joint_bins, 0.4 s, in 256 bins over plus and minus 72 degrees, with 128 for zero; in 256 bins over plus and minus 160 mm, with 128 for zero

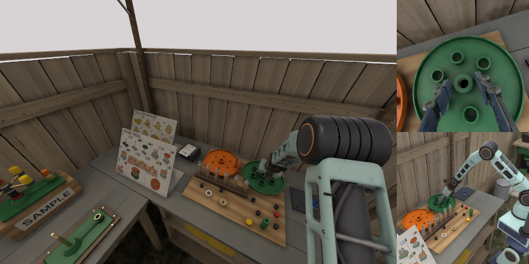R joints -26 45 -7 102 8 3 3, 635 210 65, 50 12 -86, 21 -98 -1, 52. Torso joints 423. Base. Camera -12 191 727, 64 52 -57, 63 -77 0

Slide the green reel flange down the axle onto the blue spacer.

128 129 128 127 128 128 128 96 128 128 128 128
